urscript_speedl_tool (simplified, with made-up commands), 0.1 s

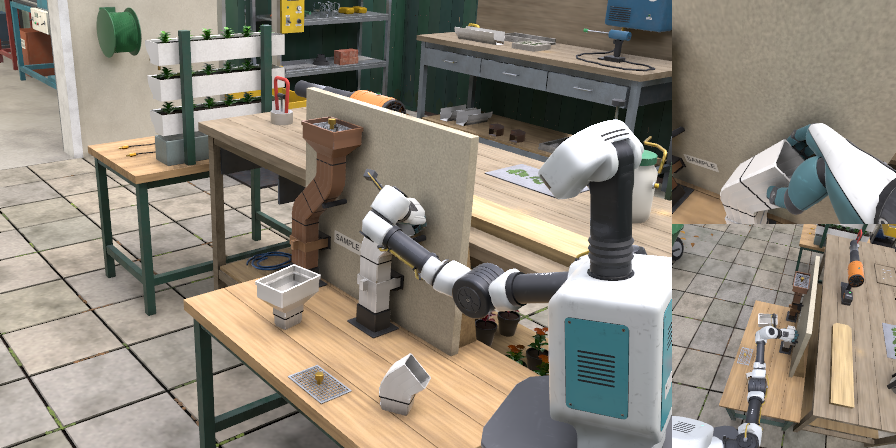R 178 723 1837, -21 79 58, 80 -20 56, 47, tips 16 15 124, 21 78 125, 4 77 125, -12 76 121, -28 76 109. Base. Camera 1059, 1 37 93, 100 -2 0

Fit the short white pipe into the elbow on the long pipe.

speedl(in_tool([0.000, 0.000, 0.000, 0.00, 0.00, 0.00]), a=5)
rq_move(168)
set_thumb([-0.011, -0.220, 0.060])
set_index([0.003, 0.100, 0.025])
set_middle([-0.008, 0.069, 0.020])
set_ring([-0.006, 0.027, 0.007])
set_little([-0.003, 0.028, -0.001])
set_base([0.000, 0.000, 0.00])
